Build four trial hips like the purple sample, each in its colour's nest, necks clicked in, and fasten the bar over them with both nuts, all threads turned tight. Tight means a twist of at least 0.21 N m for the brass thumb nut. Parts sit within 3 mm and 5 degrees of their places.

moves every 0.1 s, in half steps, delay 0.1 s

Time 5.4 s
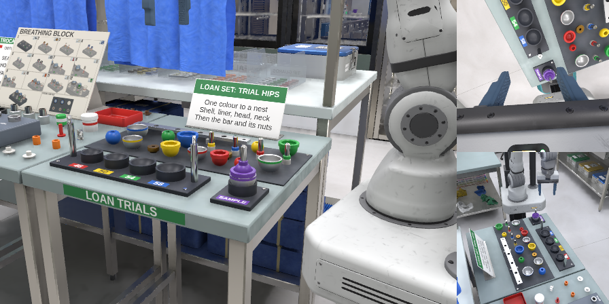C519 R469510472500600499571500570069e556445437

R454524605503514500500
R454528605501514501500
R456534603500514500500
R457538602500512500500
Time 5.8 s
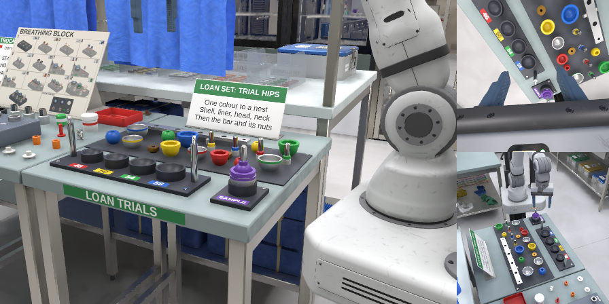C519 R460516494500600500577500563069e542451448

R457542599501512501500
R460546596501514501500
R461554592501514501500
R459562591501512501500
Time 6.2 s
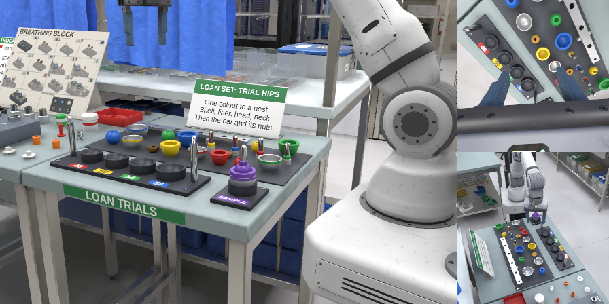C519 R451525515500600499583500556069e529461462

R462568585501512501500
R466576578501512501500
R470584570501512501500
R471592563500510500500
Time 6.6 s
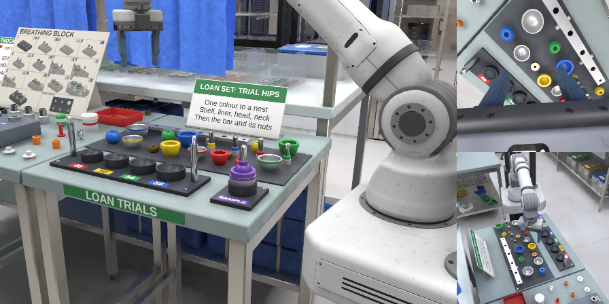C519 R443540532500600500588500548069e518477475

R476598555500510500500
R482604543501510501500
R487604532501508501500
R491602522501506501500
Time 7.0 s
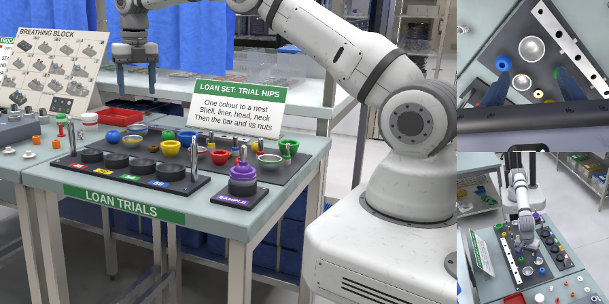C519 R438560543500600500591500542069e511493484

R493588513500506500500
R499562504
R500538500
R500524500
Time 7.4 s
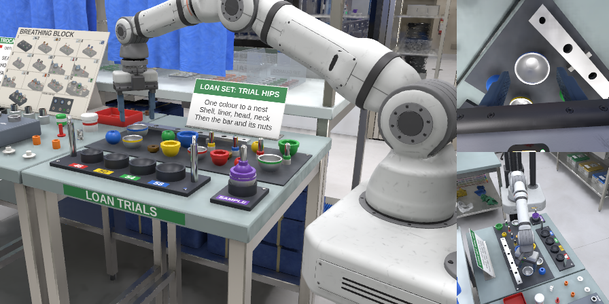C519 R437577545500600499592500539069e508501488

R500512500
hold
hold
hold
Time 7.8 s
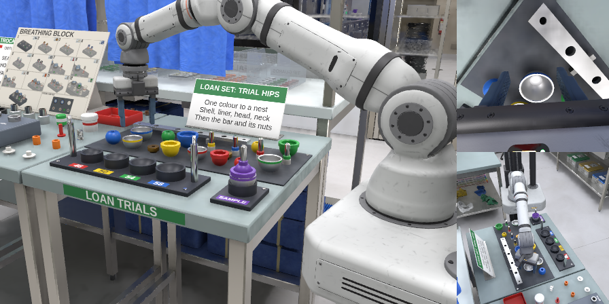C519 R437579545500600500592500539069e507502488

R501498499
R509496487
R516492474
R519494468
R515498473
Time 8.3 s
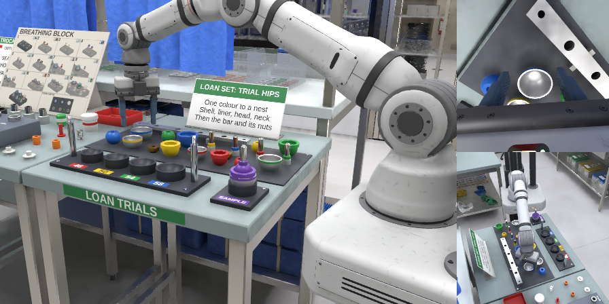C519 R439579543500600500592500539069e509498486

R509504484
R505506491
hold
hold
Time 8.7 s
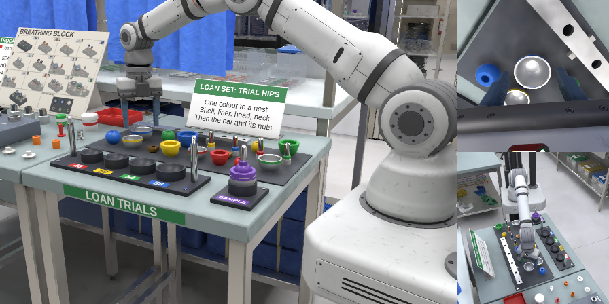C519 R441579539500600500592500539069e510493484

hold
R500506500
R499514499
R499516499
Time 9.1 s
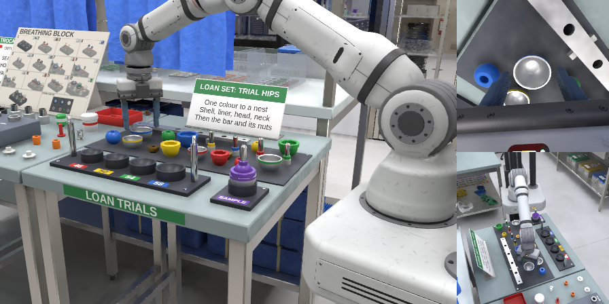C519 R441580539500600500592500539069e510493484

R499514499
R500510500
R500506500
R500502500
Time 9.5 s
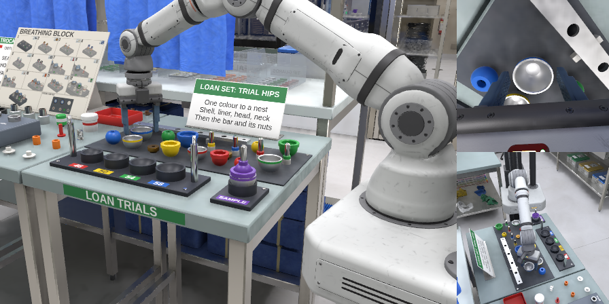C519 R441583538500600500592500539069e510494484

R500500500500500500485
hold
hold
hold
hold
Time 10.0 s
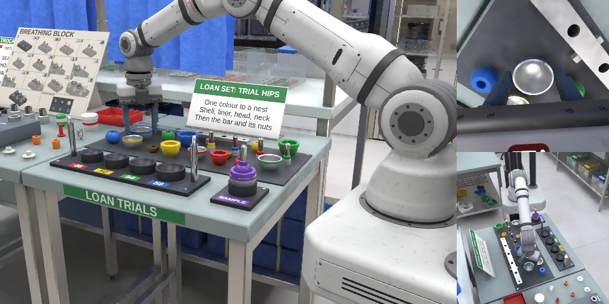C519 R441583538500600500592500539058e509495484

R501500499500500500493
hold
hold
R500500500
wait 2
R501472496
R505446488
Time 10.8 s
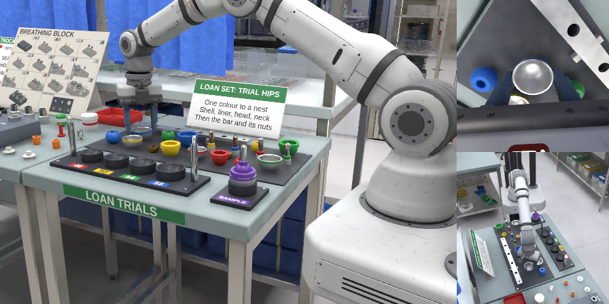C519 R441583538500600499592500539057e509494484

R518432460
R530444430
R538464407
R543486398
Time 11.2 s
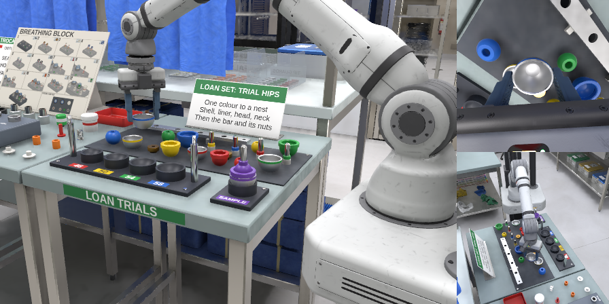C519 R445571528500600500592500539057e514483478

R544498394
R546498392
R546498392
R544498394500500500500
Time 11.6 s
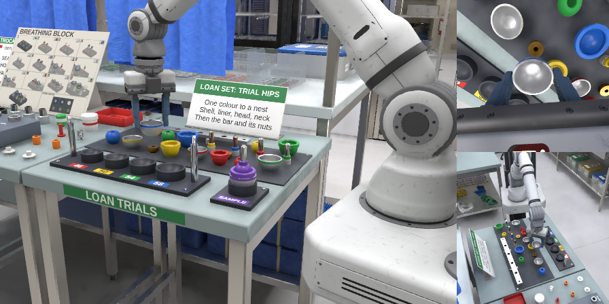C519 R455571506500600500592500539057e522468465

R544500394
R544500394
R543502398
R538506407
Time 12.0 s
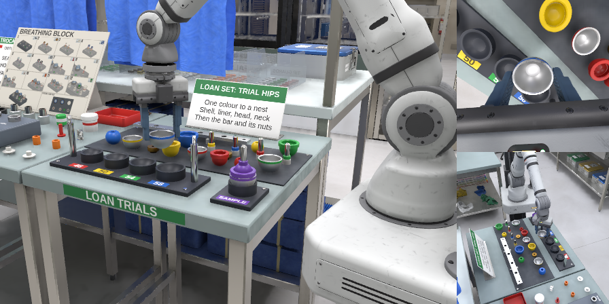C519 R464571484500600501592500539057e530458453

R527516433
R517524461
R507522484
R503516494
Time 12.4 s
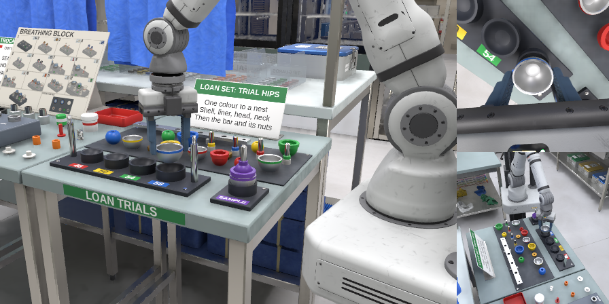C519 R470575471500600500592500539057e534454447

R499508499
hold
hold
hold
R503508500
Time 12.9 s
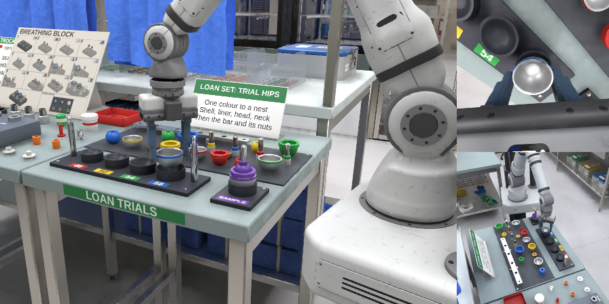C519 R469576471500600500592500539057e533455447

R503516500
R501518499
R500516500
R500512500
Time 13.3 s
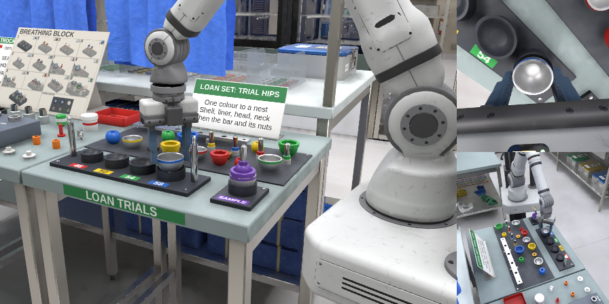C519 R470579471500600500592500539057e531456447

R500508500
hold
hold
hold
R500500500500500500510
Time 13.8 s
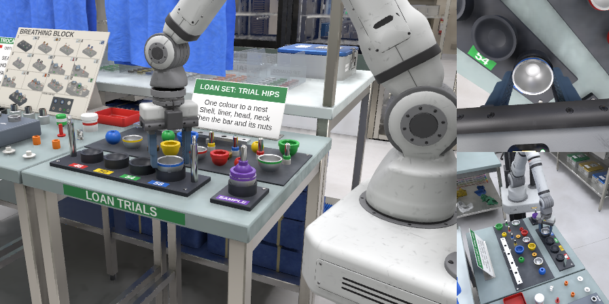C519 R470581471500600500592500539057e530456448

R500500500500500500508
hold
hold
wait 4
R503474500
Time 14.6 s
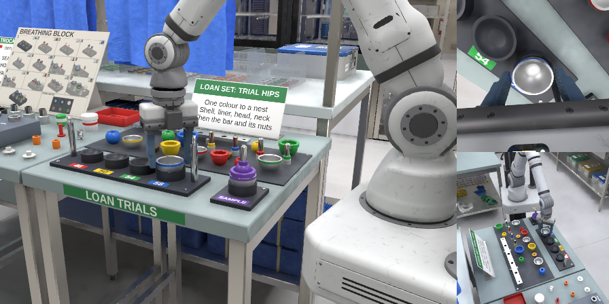C519 R470581471500600500592500539065e530456448

R511452502
R544452511
R580472523
R600486530
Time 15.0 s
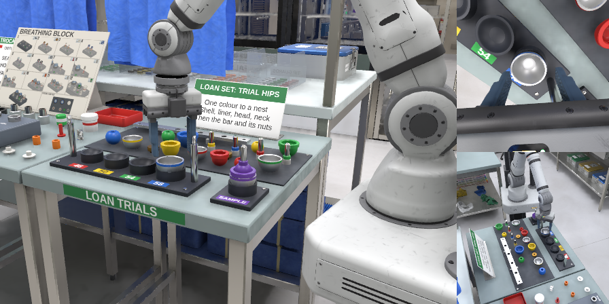C519 R473574472500600500592500539065e536453446

R607494532
R607500532
R609500530
R606500530
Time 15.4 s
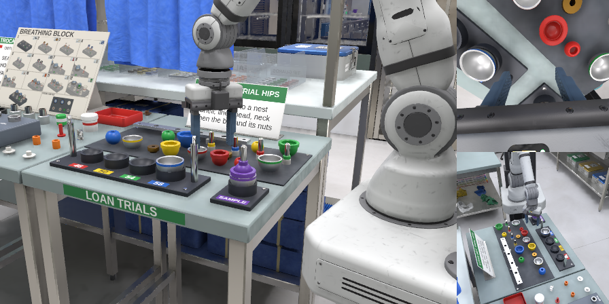C519 R495572478499600500592501539065e551447446

R606500530
R600504530
R589510525
R554524515
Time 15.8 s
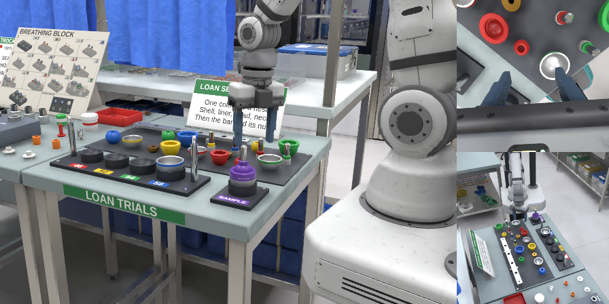C519 R516573484499600500592501539065e562444444

R520534508
R500530503
R500518500
R501508499
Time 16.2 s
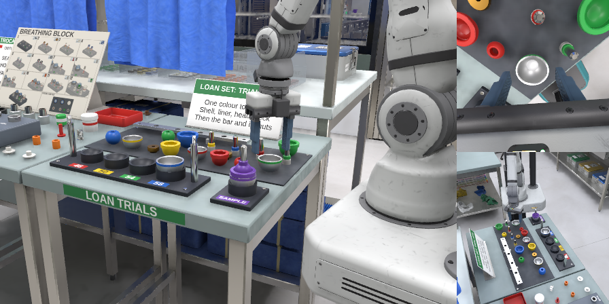C519 R523578486500600500592500539065e562445447

hold
hold
hold
R499508499
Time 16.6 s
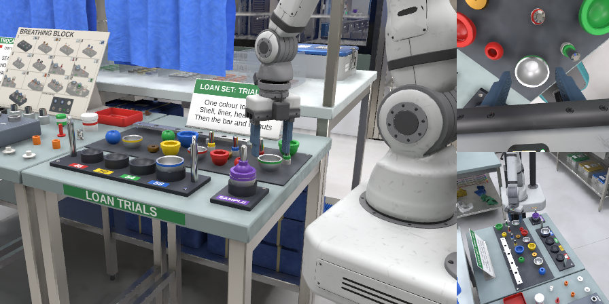C519 R524579486500600500592500539065e561445447

R500516497
R500520497
R500518497
R499514499
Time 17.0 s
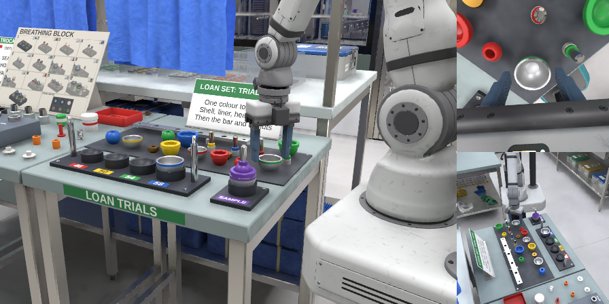C519 R523582486500600500592500539065e559446449

R500510500
hold
hold
hold
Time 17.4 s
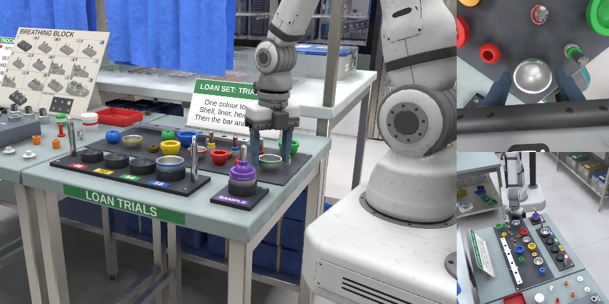C519 R523584486500600500592500539065e557447451

R500500500500500500484
hold
hold
hold
hold
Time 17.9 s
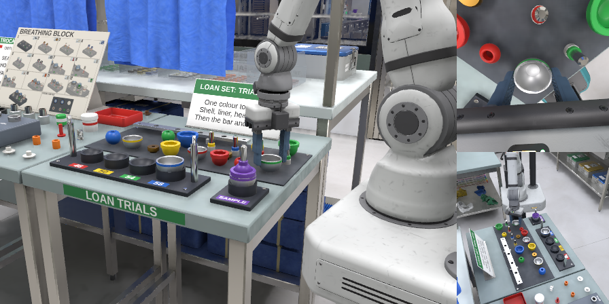C519 R523584486500600500592500539053e557447451

hold
R500498500500500500495
hold
hold
R500500500
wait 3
R494474500
R483448498
R454434493
R426438491
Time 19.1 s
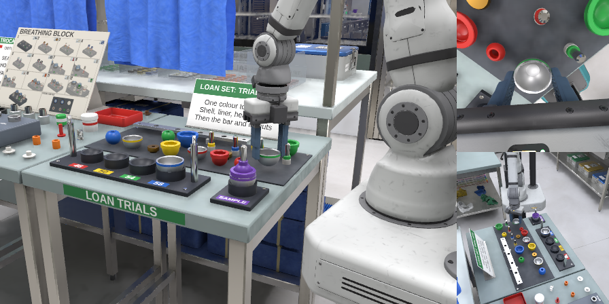C519 R522579486500600500592500539053e560445447

R402454491
R395470490
R389484490
R388492488
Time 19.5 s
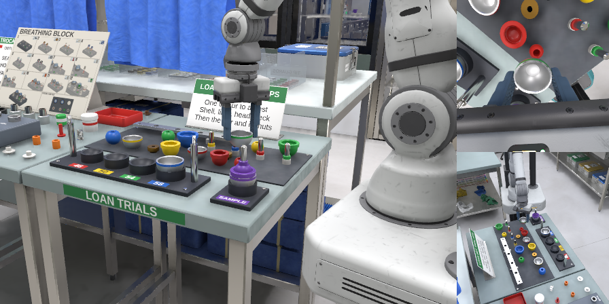C519 R504569484500600500592499539053e557446445

R386498487
R388502488
R388506488
R389510490
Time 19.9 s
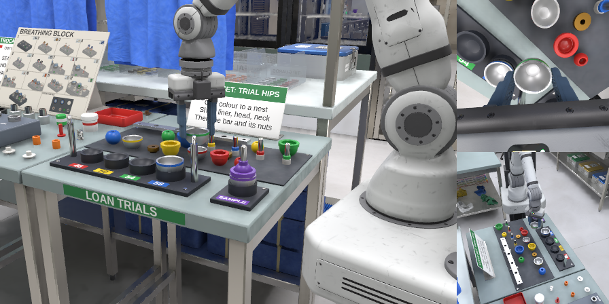C519 R480568481501600500592499539053e543450448

R395516490
R408522491
R436526492
R465528497
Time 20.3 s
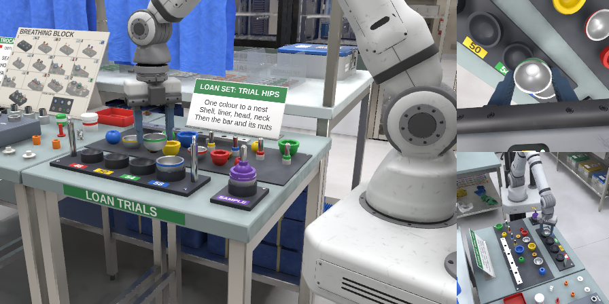C519 R458571479501600500592499539053e527459450

R486522501
R497516500
R500508500
hold
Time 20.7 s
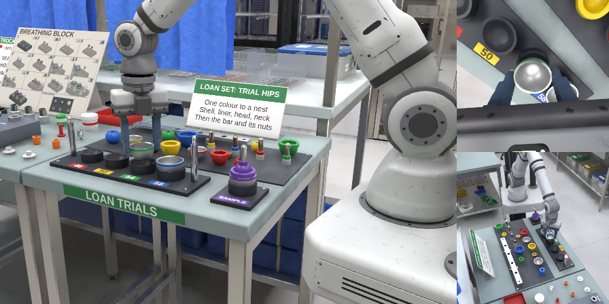C519 R453576479500600500592500539053e522462451

hold
hold
R501506499
R501514499
R501518499
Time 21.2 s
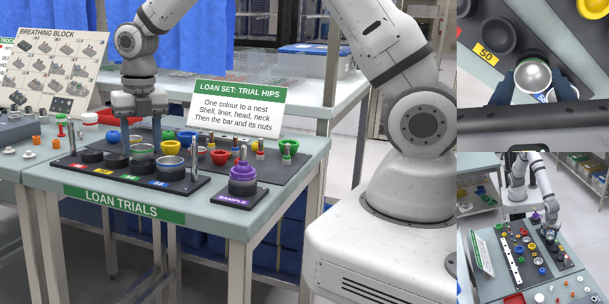C519 R453577479500600500592500539053e522462452

R500516500
R500512500
R500508500
R500504500
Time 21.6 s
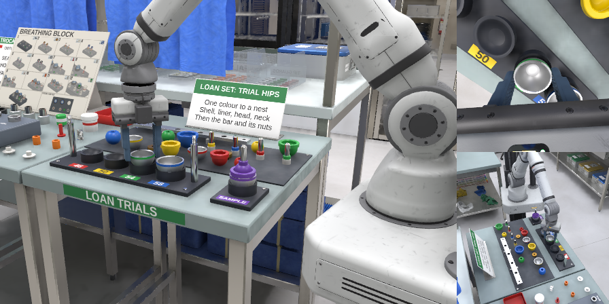C519 R453580478500600500592500539053e520464452

hold
hold
R500500500500500500510
R500500500500500500508
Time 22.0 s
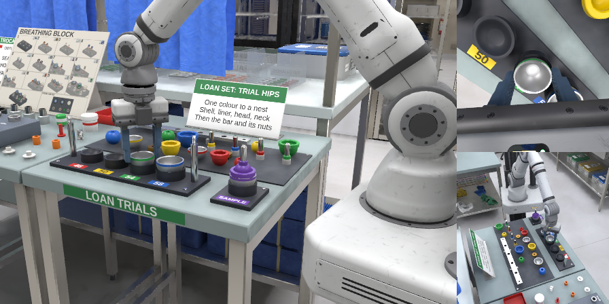C519 R453581478500600500592500539053e520464452

hold
hold
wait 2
R499478507
R495458520
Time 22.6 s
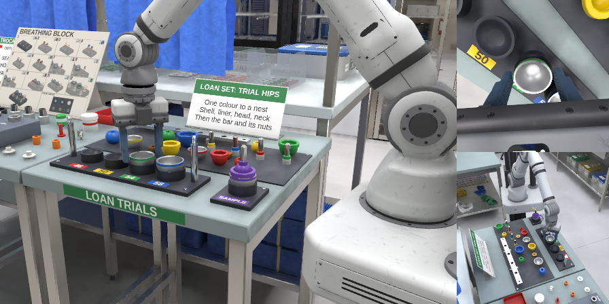C519 R453581478500600500592500539061e520464452

R485460551
R473480582
R465496599
R465500602
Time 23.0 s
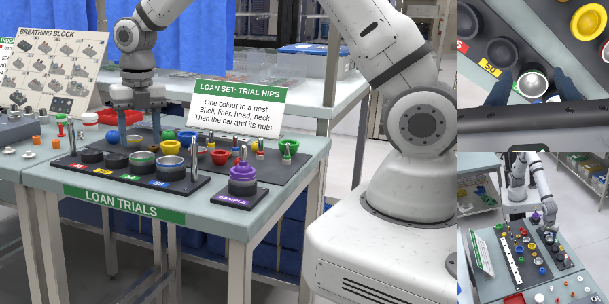C519 R450574488500600500592500539061e520465456

R467498600
R467500600
R469504594
R473510582
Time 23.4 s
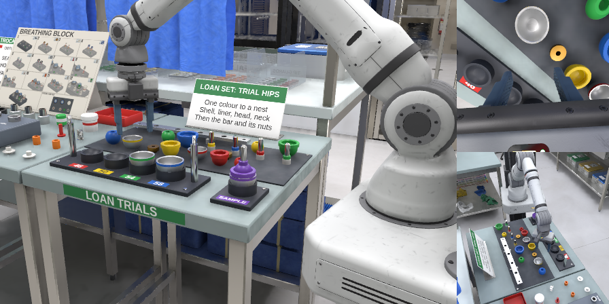C519 R443574509500600500592500539061e514475467

R482518554
R490524529
R496520510
R499514501
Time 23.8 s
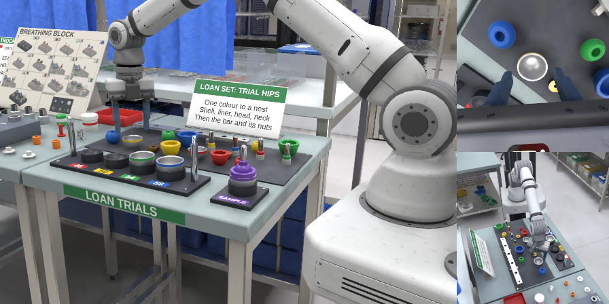C519 R439577522500600500592500539061e510484475

R501508499
hold
hold
hold
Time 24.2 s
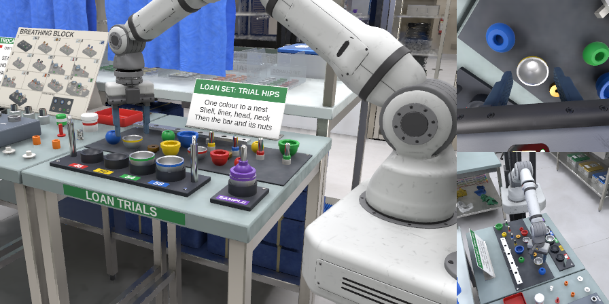C519 R439579522500600500592500539061e510485475

R500508500
R501516499
R501520499
R500516500
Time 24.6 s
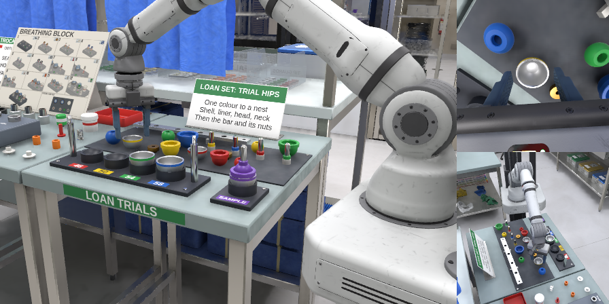C519 R439582522500600500592500539061e509486475

R500512500
R500508500
hold
hold
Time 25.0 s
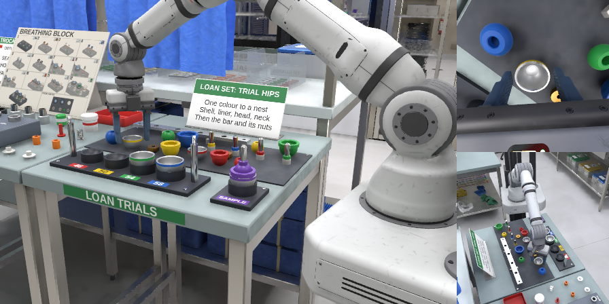C519 R439584522500600500592500539061e509487476

R500500500500500500485
hold
hold
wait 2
R500500500500500500495
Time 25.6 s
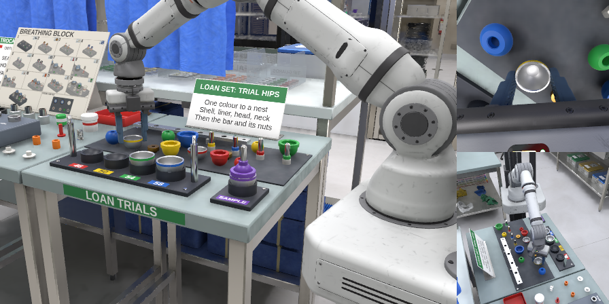C519 R439584522500600500592500539048e509487476

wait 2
R500478492
R499458480
R498452449
R497462421
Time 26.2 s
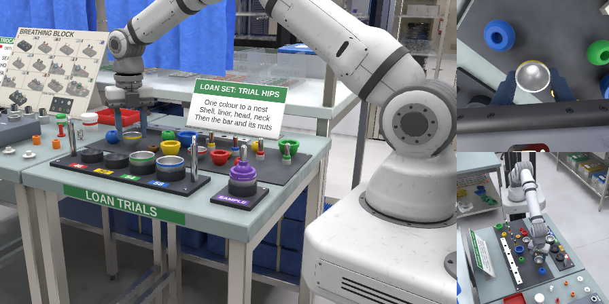C519 R438580520500600500592500539048e510485474

R497478404
R495490400
R495498405
R494498415
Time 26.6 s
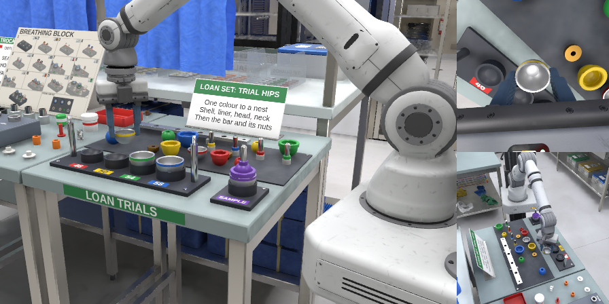C519 R438575502500600500592500539048e512476464

R499500436
R498500458
R499504477
R500506489
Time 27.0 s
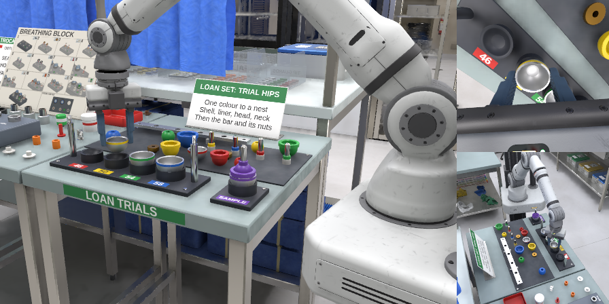C519 R437575488500600500592500539048e512472457

hold
hold
hold
R500508500
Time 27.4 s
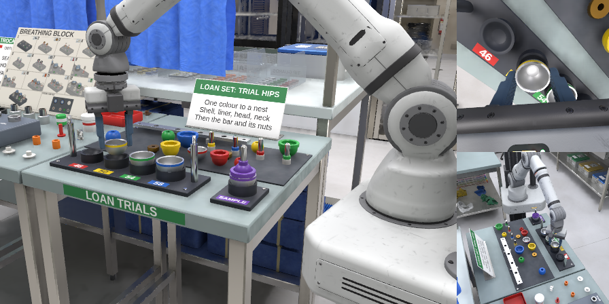C519 R437576487500600500592500539048e512472456

R501516499
R501518499
R501516499
R500512500
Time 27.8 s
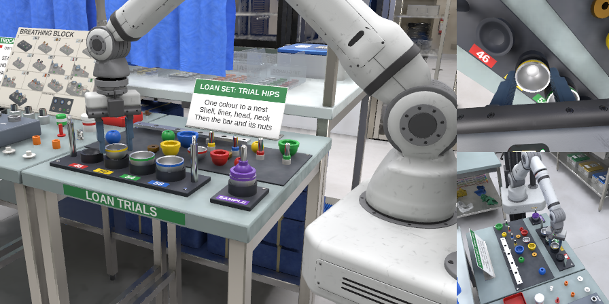C519 R437579486500600500592500539048e511473457

R499508499
hold
R500500500
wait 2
R500502500500500500510
